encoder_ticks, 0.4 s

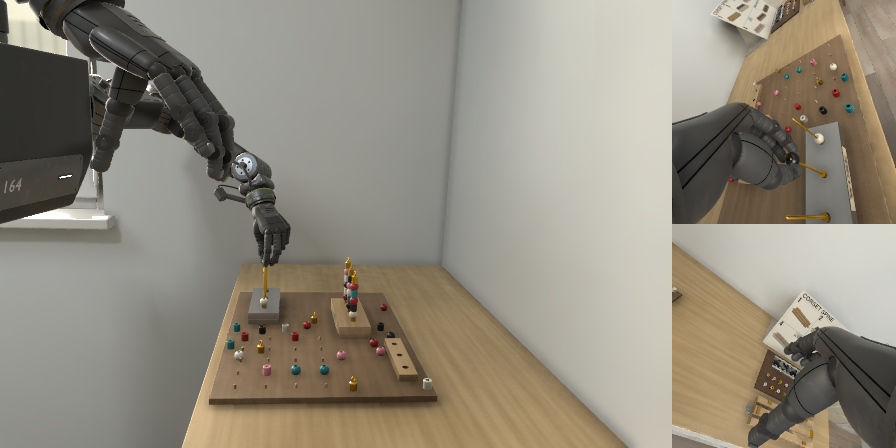R joints 141 81 -117 128 -96 79 -133, 434 -308 378, 0 0 -100, 100 0 0, 81, tips 13 -10 103, 18 89 104, 3 90 105, -11 90 102, -24 88 86. L joints 48 94 -74 120 -77 33 141, 378 336 123, 0 -1 -100, -64 77 0, 10, tips 13 -27 105, 20 -49 106, 5 -48 105, -8 -35 51, -18 -34 46. Torso joints 813. Base. Camera 608 -711 416, -8 98 -20, 100 9 3
3657,2967,718,3500,957,2943,533,81,13,-10,103,18,89,104,3,90,105,-11,90,102,-24,88,86,2591,3121,1201,3411,1176,2420,3658,10,13,-27,105,20,-49,106,5,-48,105,-8,-35,51,-18,-34,46,813,0,0,2048

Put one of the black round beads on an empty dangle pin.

3658,2967,718,3500,957,2943,533,81,13,-10,103,18,89,104,3,90,105,-11,90,102,-24,88,86,2542,3065,1162,3353,1155,2349,3622,0,14,-32,104,19,-46,105,5,-47,105,-9,-34,52,-17,-34,46,813,0,0,2048
